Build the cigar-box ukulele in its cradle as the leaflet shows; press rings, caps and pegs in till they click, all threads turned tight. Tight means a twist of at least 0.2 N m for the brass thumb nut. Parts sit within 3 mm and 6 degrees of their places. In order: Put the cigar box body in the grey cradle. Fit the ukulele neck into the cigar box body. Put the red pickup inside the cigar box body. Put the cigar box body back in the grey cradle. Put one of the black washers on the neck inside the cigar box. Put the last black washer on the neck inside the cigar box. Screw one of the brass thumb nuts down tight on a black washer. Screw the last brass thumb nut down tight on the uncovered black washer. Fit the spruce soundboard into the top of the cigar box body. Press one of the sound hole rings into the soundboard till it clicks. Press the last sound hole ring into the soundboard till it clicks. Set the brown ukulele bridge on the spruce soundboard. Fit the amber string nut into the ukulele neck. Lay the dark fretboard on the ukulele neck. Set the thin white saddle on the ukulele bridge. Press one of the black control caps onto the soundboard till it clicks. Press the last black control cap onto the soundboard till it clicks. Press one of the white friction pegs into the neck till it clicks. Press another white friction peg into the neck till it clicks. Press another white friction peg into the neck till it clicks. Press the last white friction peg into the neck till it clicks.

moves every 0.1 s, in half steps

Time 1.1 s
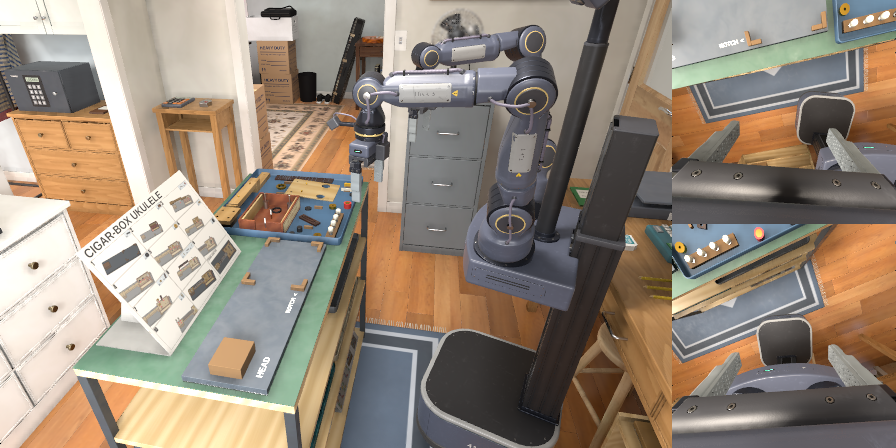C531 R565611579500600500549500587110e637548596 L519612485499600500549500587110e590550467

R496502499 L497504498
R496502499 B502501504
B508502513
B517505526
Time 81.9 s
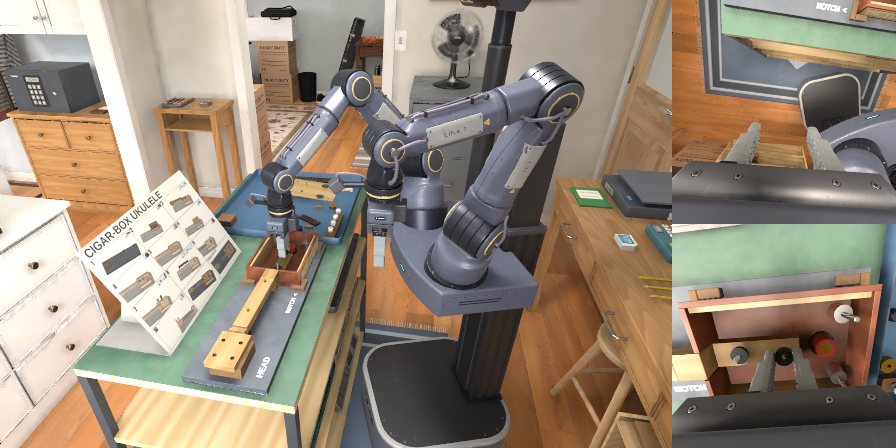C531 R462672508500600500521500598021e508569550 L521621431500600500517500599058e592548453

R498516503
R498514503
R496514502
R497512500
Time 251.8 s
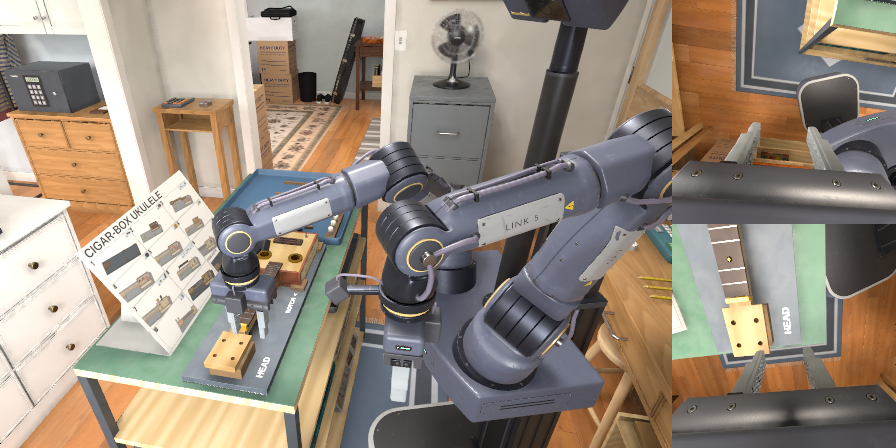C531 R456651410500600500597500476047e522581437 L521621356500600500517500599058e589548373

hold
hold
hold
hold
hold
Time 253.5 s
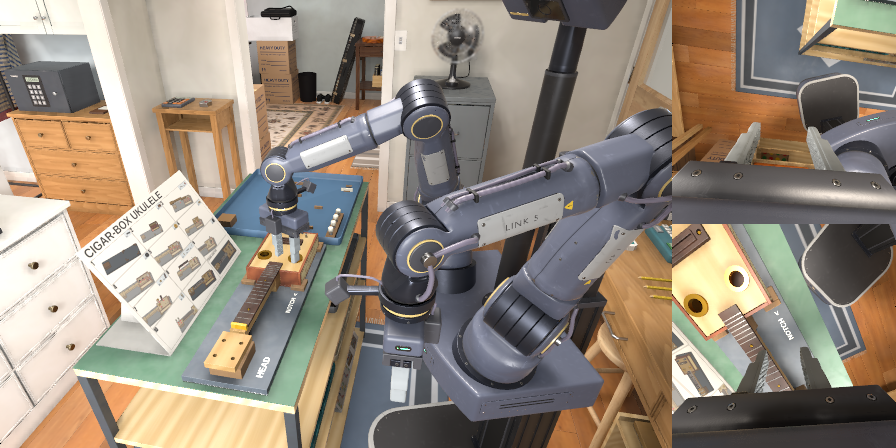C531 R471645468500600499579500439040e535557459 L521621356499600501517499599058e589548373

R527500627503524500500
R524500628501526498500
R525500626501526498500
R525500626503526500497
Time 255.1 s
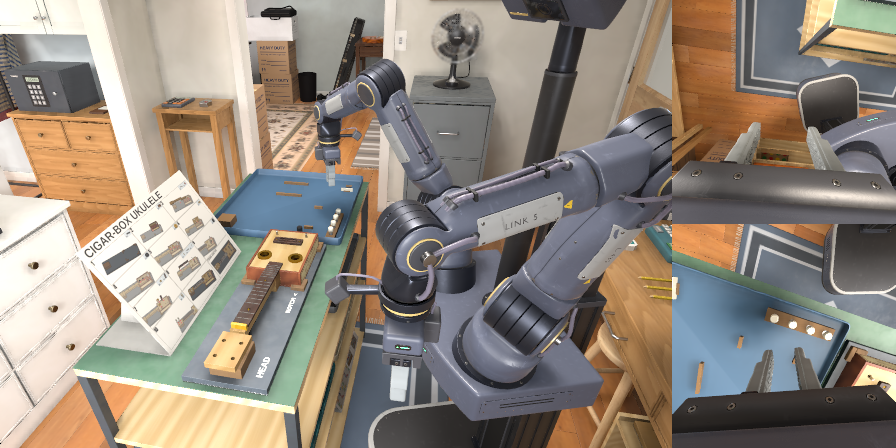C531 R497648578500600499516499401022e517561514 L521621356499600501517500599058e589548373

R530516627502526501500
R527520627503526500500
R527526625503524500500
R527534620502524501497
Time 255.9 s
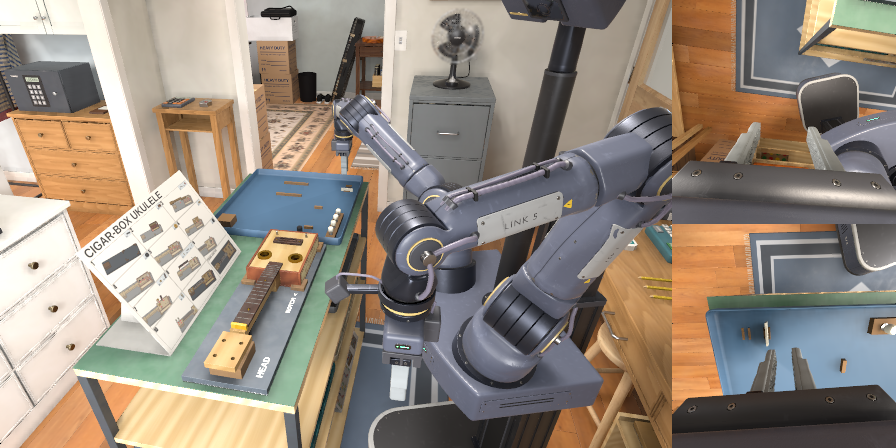C531 R508663624501600499484499401019e511589548 L521621356499600501517500599058e589548373

R507568542
R502550518502504501500
R497526505
hold
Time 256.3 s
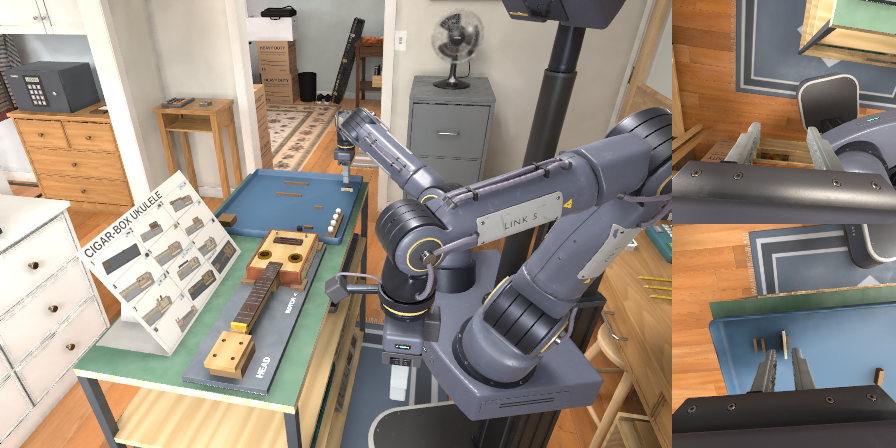C531 R510673630500600499479499402019e512598554 L521621356499600500517500599058e589548373

R496502499
hold
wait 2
R498500496
hold
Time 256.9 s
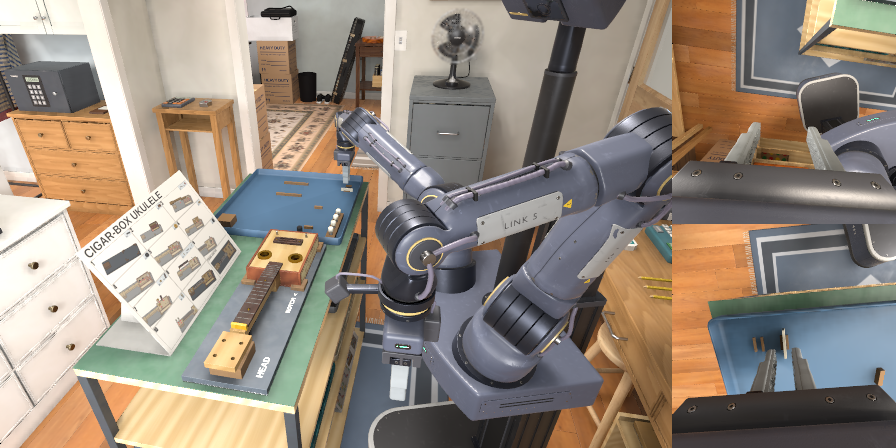C531 R509673630500600500479500402019e512598554 L521621356499600500517500599058e589548373

hold
hold
R500520500
R501538498
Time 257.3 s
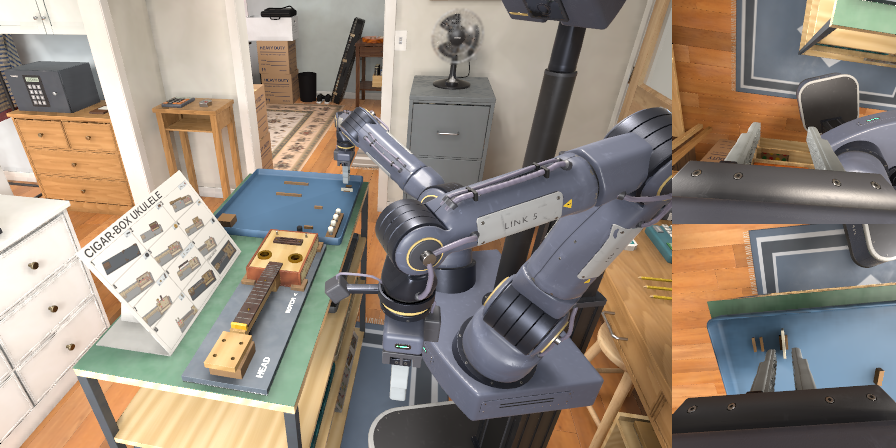C531 R509674630500600500480500402019e512598554 L521621356499600500517500599058e589548373

R501544498
R500536500e507506507
R499522502
hold
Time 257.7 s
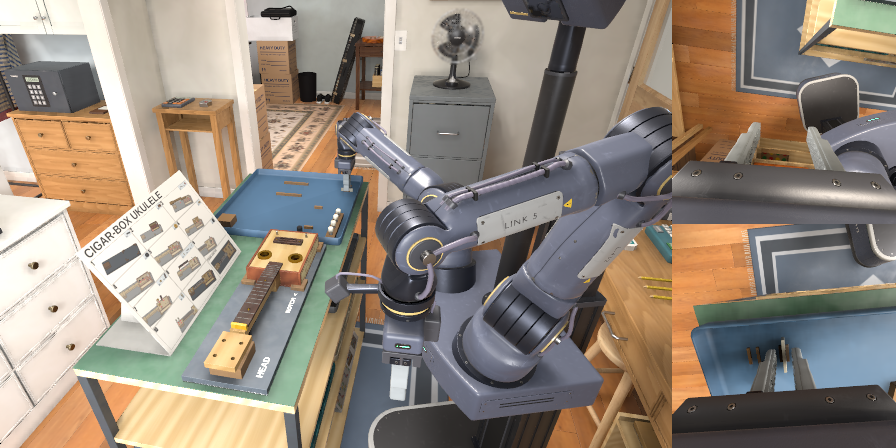C531 R510682630500600500479500402019e511602555 L521621356499600500517500599058e589548373

hold
R498500499501502498481
hold
R498502499500500500500
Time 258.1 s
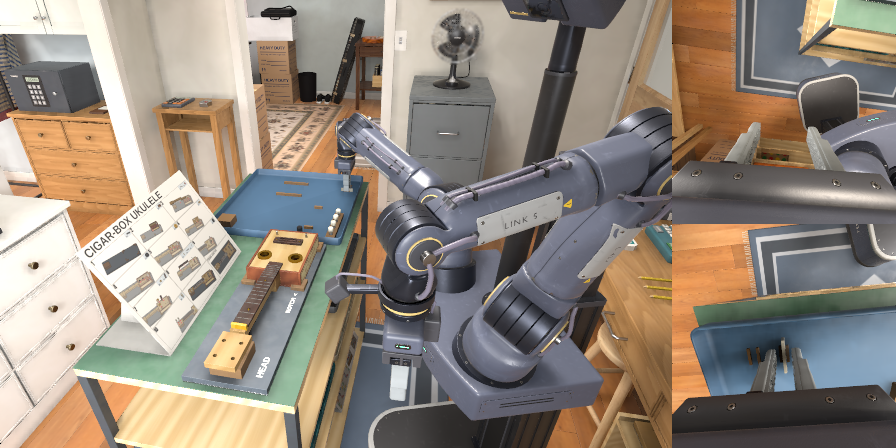C531 R510682630501600500479500402017e510602554 L521621356499600500517500599058e589548373

hold
hold
hold
hold
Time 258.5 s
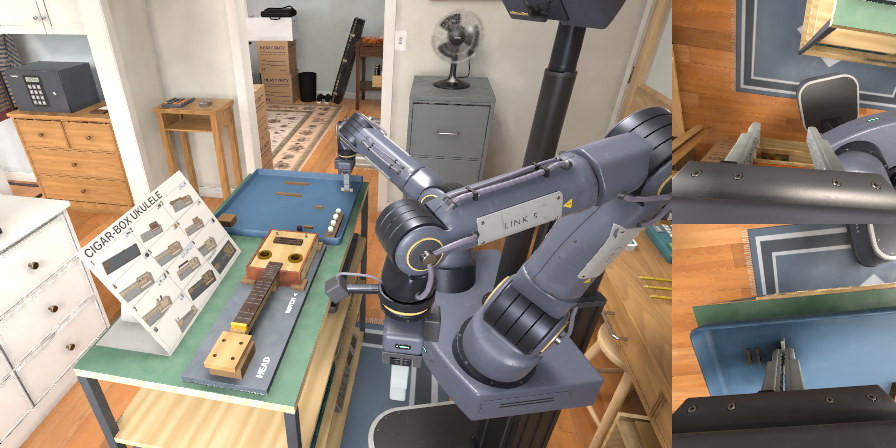C531 R510682630500600500479500402003e511602555 L521621356499600500517500599058e589548373

hold
R497482498
R496460495500496500500
R490434480500484500500
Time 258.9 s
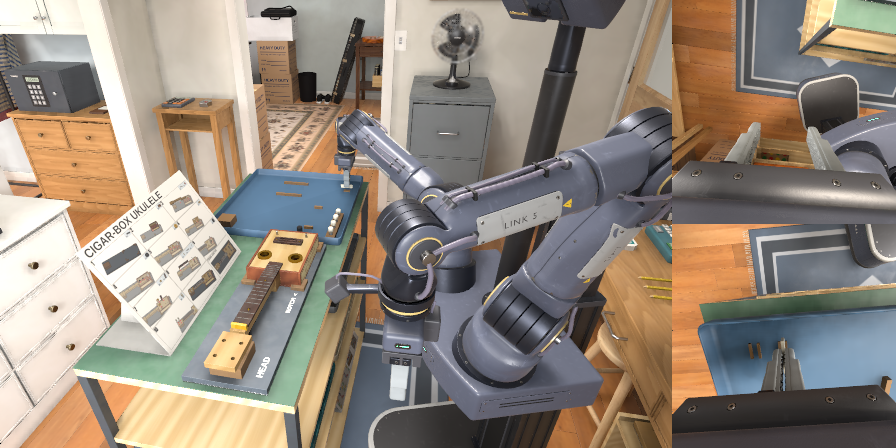C531 R510676629500600500481500402003e511599554 L521621356499600500517500599058e589548373

R482418460500470500500
R473422439501452498500
R467438422500440497500
R461454413498432499500
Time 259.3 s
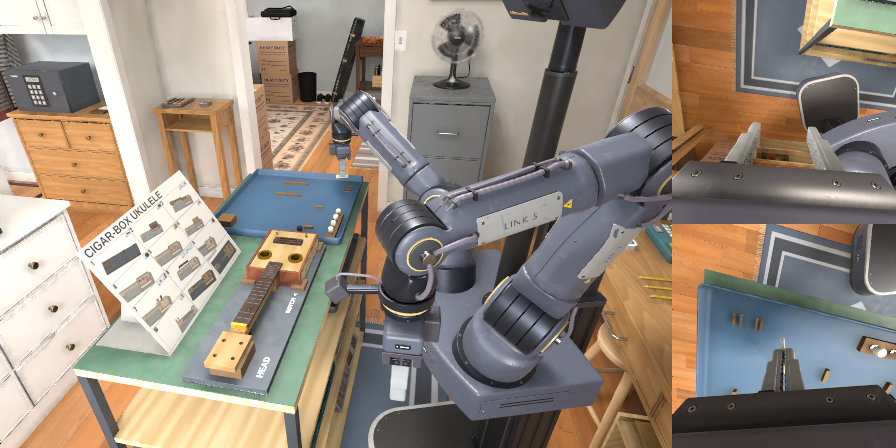C531 R504661616500600501518501402003e510583542 L521621356499600500517500599058e589548373

R461466413498430499500e524420436
R463476414498432499500
R463482414498432499500
R463488414498432499500
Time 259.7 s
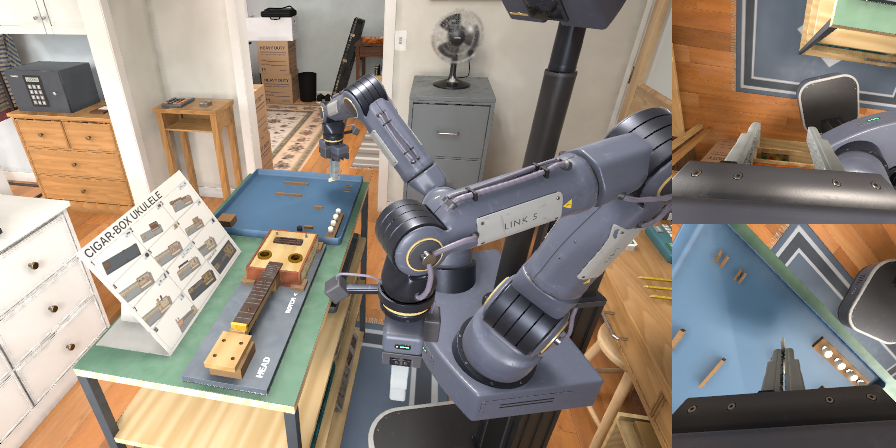C531 R497655597500600500564500423003e513570529 L521621356499600500517500599058e589548373

R462492416498432499500
R462494416498434499500
R462496416500434500500
R463498414500432500500
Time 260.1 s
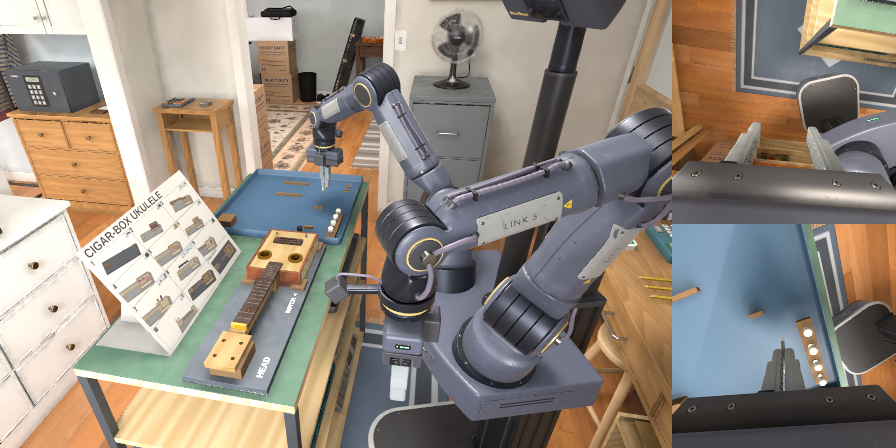C531 R490654579500600500593500462003e519561520 L521621356499600500517500599058e589548373

R461500413500430500500
R460502418498432499500
R460502418498434499500
R460502418500434500500
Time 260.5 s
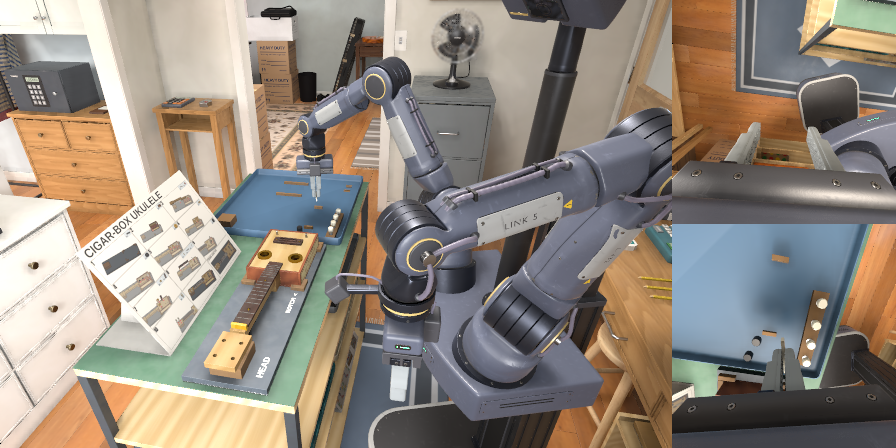C531 R483654561500600500599500512003e524557515 L521621356499600500517500599058e589548373

R462502416500432500500
R462504419500434500500
R460504415500432500500
R460504415500432500500
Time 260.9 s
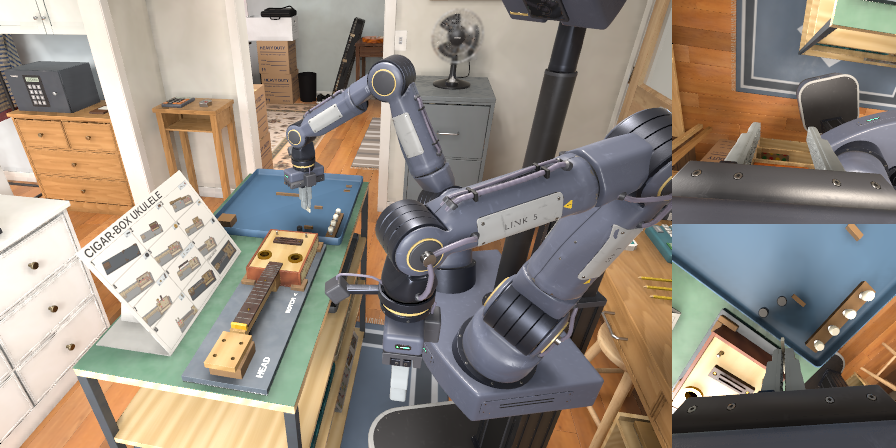C531 R476655543500600500582500558003e527555512 L521621356499600500517500599058e589548373

R460506418500432500500
R460508418500432500500
R460510418500434500500
R463512424500440500500
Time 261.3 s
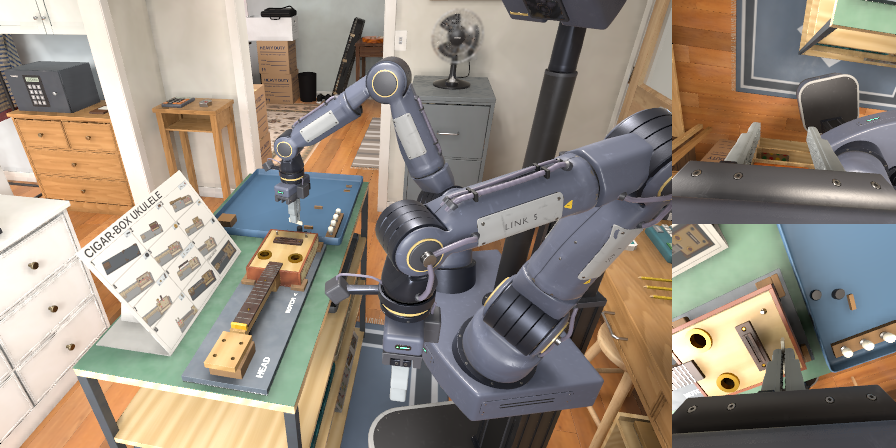C531 R468656525500600500545500589003e525555509 L521621356499600500517500599058e589548373

R466516434500446500500e519488491
R476522454500462500500
R485524472500478500500
R493518490500490500500
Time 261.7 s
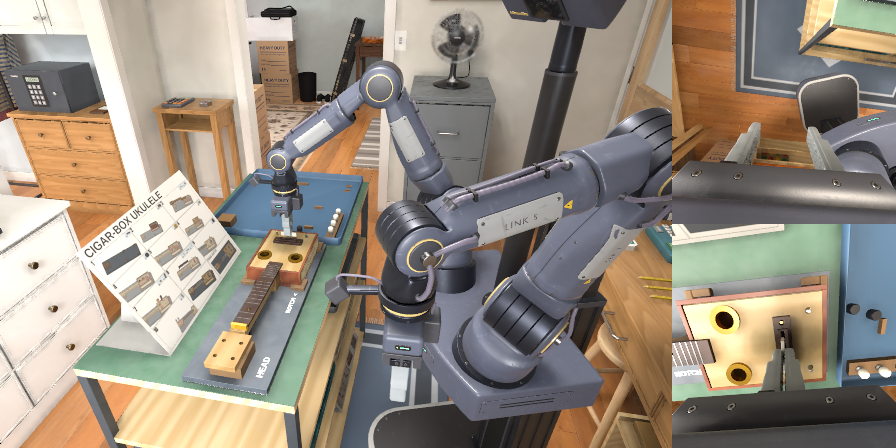C531 R465660516500600500521500598003e520556505 L521621356499600501517500599058e589548373

R494508498
hold
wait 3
R495502504
hold
